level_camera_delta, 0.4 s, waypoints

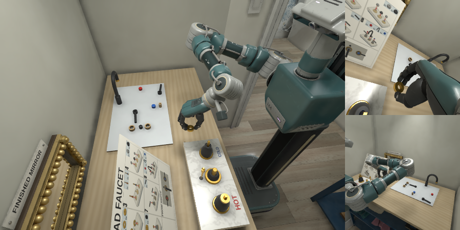R 58 548 439, -1 100 0, -99 -1 13, 22, tips 15 26 124, 23 63 125, 7 63 126, -10 41 59, -22 40 53. Base. Camera 717, -2 74 68, 100 2 0

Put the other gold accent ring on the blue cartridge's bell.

R548489460500487500485t499508499i499497499m500496499r500500500l500500500 B500500500
